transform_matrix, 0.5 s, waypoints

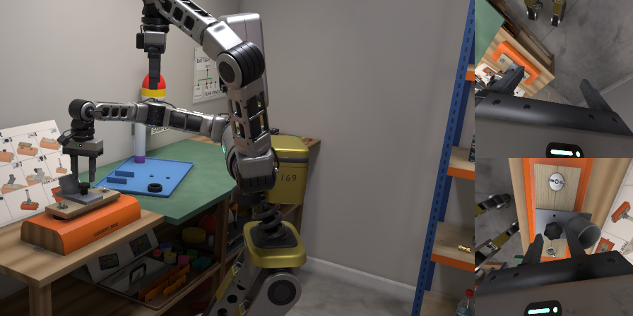R 529 -102 172, -1 0 -100, 96 -28 -1, 44. L 308 147 514, 0 0 -100, 0 100 0, 110. Base. Camera 241 1430 696, -11 -95 -28, -99 10 7
right matrix: 0.281 0.960 -0.005 0.529 0.960 -0.281 0.003 -0.102 0.001 -0.006 -1.000 0.172; gripper: 0.044
left matrix: -1.000 0.000 -0.001 0.308 0.000 1.000 -0.003 0.147 0.001 -0.003 -1.000 0.514; gripper: 0.110
base: 0.000 0.000 0.000

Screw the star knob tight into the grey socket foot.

right matrix: -0.744 0.668 -0.004 0.529 0.668 0.744 0.007 -0.103 0.008 0.003 -1.000 0.172
left matrix: -1.000 0.000 -0.001 0.309 0.000 1.000 -0.003 0.147 0.001 -0.003 -1.000 0.514
base: -0.001 0.000 0.000
